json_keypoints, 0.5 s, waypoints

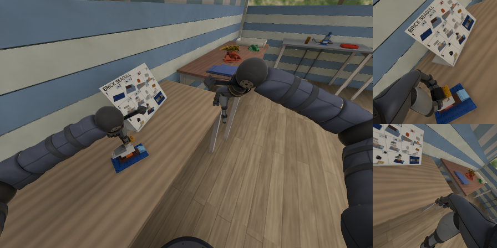R 545 -197 242, 0 0 -100, 100 0 0, 96, tips 15 -12 123, 21 106 124, 4 106 125, -13 107 122, -28 104 102. L 542 217 130, 2 -1 -100, -85 -53 -1, 25, tips 15 -27 124, 23 -67 125, 6 -67 125, -10 -43 56, -22 -42 51. Base. Camera 130 -11 562, 74 -8 -67, -11 -99 0
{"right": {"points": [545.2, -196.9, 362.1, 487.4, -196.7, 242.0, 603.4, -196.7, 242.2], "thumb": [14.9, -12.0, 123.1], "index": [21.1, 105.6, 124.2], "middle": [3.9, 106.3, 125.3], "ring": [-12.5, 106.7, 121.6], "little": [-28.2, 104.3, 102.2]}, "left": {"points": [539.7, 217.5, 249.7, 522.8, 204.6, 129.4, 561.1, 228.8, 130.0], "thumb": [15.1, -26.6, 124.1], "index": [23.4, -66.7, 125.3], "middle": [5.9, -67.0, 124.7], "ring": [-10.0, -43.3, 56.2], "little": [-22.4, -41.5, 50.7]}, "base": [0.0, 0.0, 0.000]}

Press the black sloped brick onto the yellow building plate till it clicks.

{"right": {"points": [547.4, -195.6, 361.6, 489.3, -195.6, 241.6, 605.3, -195.6, 241.6]}, "left": {"points": [542.2, 218.0, 252.6, 529.6, 209.5, 132.6, 555.2, 225.7, 132.6], "thumb": [18.1, -57.2, 112.9], "index": [21.6, -51.6, 120.8], "middle": [5.7, -52.9, 119.6], "ring": [-10.0, -43.0, 56.5], "little": [-22.1, -41.6, 50.6]}}
